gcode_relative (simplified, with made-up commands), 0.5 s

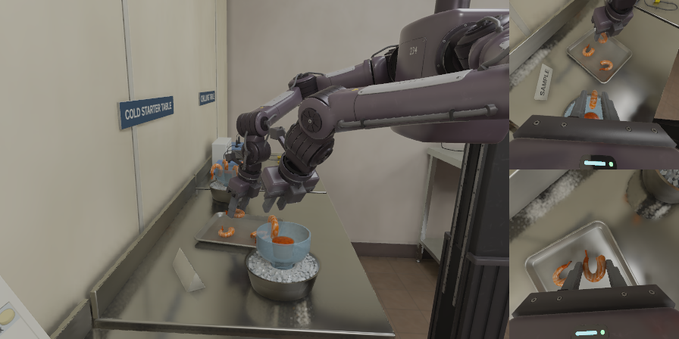R 562 -100 52, 28 -18 -94, -55 -84 0, 44. L 449 156 171, 29 -55 -78, -88 -48 1, 26. Base. Camera 453 862 435, 6 -97 -25, -100 -6 2

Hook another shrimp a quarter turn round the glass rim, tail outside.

T1 G91 G1 X-2.7 Y28.2 Z51.8 A13.4 B4.8 C-8.3 S42.5
T2 G91 G1 X15.5 Y-16.7 Z33.4 A-7.1 B6.1 C15.5 S25.9
